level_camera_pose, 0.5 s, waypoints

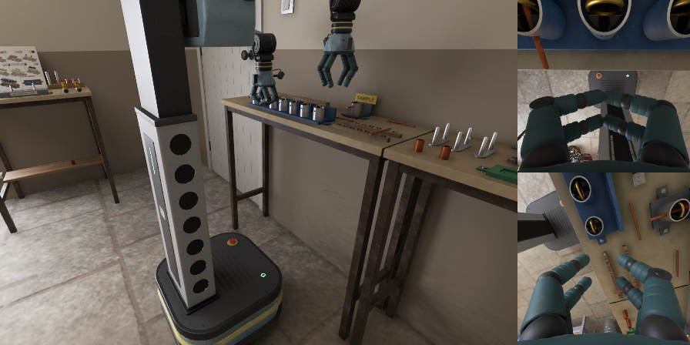R 240 102 876, -1 100 0, 96 1 27, 36, tips 19 -26 132, 19 26 132, -19 26 132, -19 -26 132. L 18 211 1030, 0 100 0, 56 0 -83, 0, tips 19 7 108, 19 -7 109, -19 -7 108, -19 7 108. Base. Camera 1063, -1 43 90, 100 1 0
R560526469499600500596501527036t500500500i500500500m500500500r500500500 L505553507500600500556500417000t500500500i500500500m500500500r500500500 B500500500

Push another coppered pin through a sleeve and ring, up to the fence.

R560526469499600500596501527112t500460499i500540500m500540500r500460500 Lt500499500i500501499m500502499r500498499
